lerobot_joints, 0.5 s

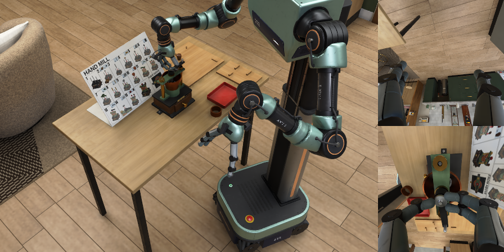R joints -1 32 104 36 -107 72, 385 -373 219, -11 4 -99, 44 -90 -9, 16, tips 0 -19 130, 12 14 130, -12 15 130. L joints 7 36 132 30 -108 -58, 470 333 411, 44 8 -89, -18 98 0, 126, tips 0 75 145, 12 -74 147, -12 -74 147. Torso joints 920. Base. Camera 817 1032 1382, -24 -64 -73, -93 36 -2
{"right_j1.pos": -0.8, "right_j2.pos": 32.1, "right_j3.pos": 103.9, "right_j4.pos": 36.0, "right_j5.pos": -107.0, "right_j6.pos": 72.1, "right_grip.pos": 13, "right_thumb_x.pos": 0.0, "right_thumb_y.pos": -18.9, "right_thumb_z.pos": 129.8, "right_index_x.pos": 11.5, "right_index_y.pos": 13.6, "right_index_z.pos": 129.9, "right_middle_x.pos": -11.5, "right_middle_y.pos": 14.6, "right_middle_z.pos": 130.0, "left_j1.pos": 7.3, "left_j2.pos": 35.7, "left_j3.pos": 132.4, "left_j4.pos": 30.4, "left_j5.pos": -107.9, "left_j6.pos": -58.1, "left_grip.pos": 100, "left_thumb_x.pos": 0.0, "left_thumb_y.pos": 75.1, "left_thumb_z.pos": 145.4, "left_index_x.pos": 11.5, "left_index_y.pos": -74.1, "left_index_z.pos": 146.5, "left_middle_x.pos": -11.5, "left_middle_y.pos": -74.1, "left_middle_z.pos": 146.5, "t1.pos": 919.9, "forward.pos": 0.0, "left.pos": 0.0, "turn_left.pos": 0.0}

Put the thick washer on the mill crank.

{"right_j1.pos": -1.0, "right_j2.pos": 31.8, "right_j3.pos": 103.7, "right_j4.pos": 35.8, "right_j5.pos": -106.7, "right_j6.pos": 72.0, "right_grip.pos": 1, "right_thumb_x.pos": 0.0, "right_thumb_y.pos": -14.9, "right_thumb_z.pos": 127.8, "right_index_x.pos": 11.5, "right_index_y.pos": 11.6, "right_index_z.pos": 129.7, "right_middle_x.pos": -11.5, "right_middle_y.pos": 11.2, "right_middle_z.pos": 128.5, "left_j1.pos": 7.2, "left_j2.pos": 35.8, "left_j3.pos": 132.5, "left_j4.pos": 30.5, "left_j5.pos": -107.8, "left_j6.pos": -58.0, "left_grip.pos": 100, "left_thumb_x.pos": 0.0, "left_thumb_y.pos": 75.2, "left_thumb_z.pos": 145.4, "left_index_x.pos": 11.5, "left_index_y.pos": -74.1, "left_index_z.pos": 146.5, "left_middle_x.pos": -11.5, "left_middle_y.pos": -74.1, "left_middle_z.pos": 146.5, "t1.pos": 919.7, "forward.pos": 0.2, "left.pos": 0.0, "turn_left.pos": 0.0}
